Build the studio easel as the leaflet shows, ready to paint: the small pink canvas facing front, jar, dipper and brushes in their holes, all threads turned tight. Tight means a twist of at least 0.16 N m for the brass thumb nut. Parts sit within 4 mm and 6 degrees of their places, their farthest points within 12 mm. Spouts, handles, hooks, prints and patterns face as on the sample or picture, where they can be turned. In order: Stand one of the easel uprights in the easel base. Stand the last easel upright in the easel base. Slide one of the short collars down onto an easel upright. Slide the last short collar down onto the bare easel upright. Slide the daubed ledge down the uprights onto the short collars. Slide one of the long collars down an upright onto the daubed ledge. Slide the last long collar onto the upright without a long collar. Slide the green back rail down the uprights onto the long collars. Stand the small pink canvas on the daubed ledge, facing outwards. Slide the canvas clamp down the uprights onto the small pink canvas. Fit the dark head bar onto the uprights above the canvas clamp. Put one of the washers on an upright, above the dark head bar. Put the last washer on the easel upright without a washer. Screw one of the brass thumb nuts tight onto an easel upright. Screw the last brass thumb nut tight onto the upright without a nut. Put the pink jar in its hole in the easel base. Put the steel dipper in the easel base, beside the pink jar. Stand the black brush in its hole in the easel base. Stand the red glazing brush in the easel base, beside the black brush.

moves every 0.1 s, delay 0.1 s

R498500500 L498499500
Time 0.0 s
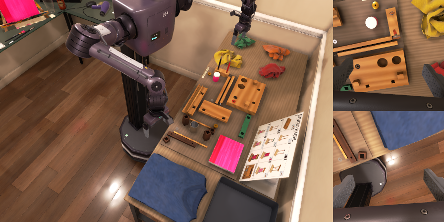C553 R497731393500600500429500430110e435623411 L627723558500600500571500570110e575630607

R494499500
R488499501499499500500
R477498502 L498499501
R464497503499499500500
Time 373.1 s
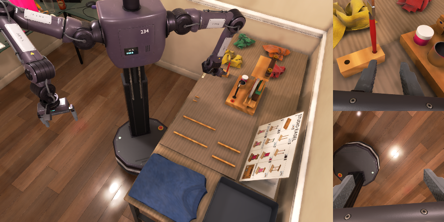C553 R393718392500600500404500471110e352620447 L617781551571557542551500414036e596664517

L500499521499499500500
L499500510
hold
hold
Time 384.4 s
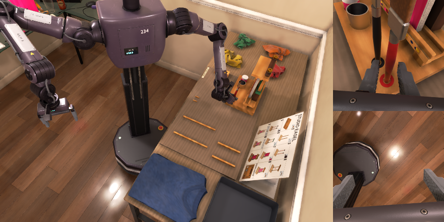C553 R393718392500600500404500471110e352620447 L628790496571558541550500413028e582690530

L481485491
L475480492
L473477495
L471477502
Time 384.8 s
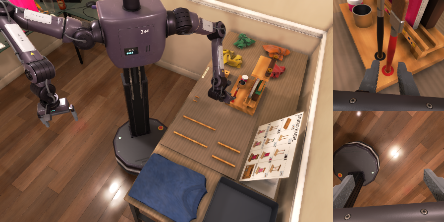C553 R393718392500600500404500471110e352620447 L620784493571558540550500413028e579690534

L471476509
L473478512
L476481513
L482485511e499487510
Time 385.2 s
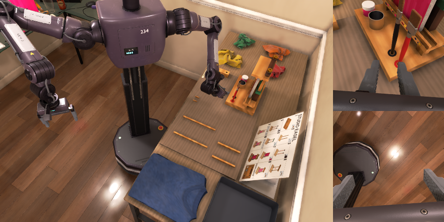C553 R392718392500600500404500471110e352620447 L608774495571558540550499413028e575686542

L488491507e500490506
L494495504e499497503
Le499500501
hold
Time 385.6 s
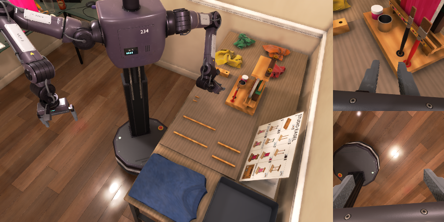C553 R392718392500600500404500471110e352620447 L602769499571558541550500413028e574682546

hold
hold
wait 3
L500501501
hold
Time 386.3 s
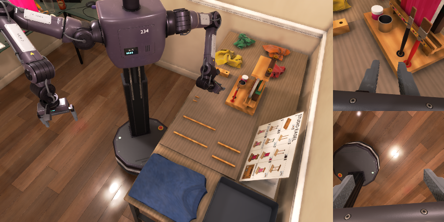C553 R393718392500600500404500471110e352620447 L602769499571558541550500413028e574682546

hold
hold
hold
L499499501
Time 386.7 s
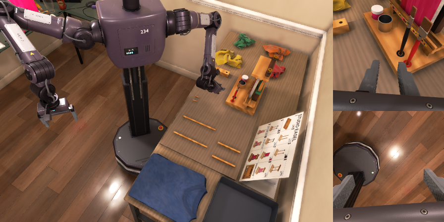C553 R393718392500600500404500471110e352620447 L603770499571558541550500413028e574682546

hold
hold
hold
hold
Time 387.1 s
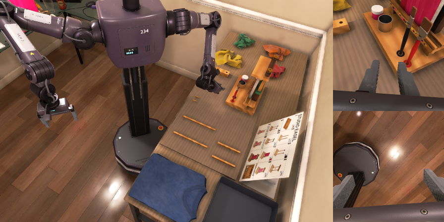C553 R392718392500600500404500471110e352620447 L602770499571558541550500413028e574682546

done
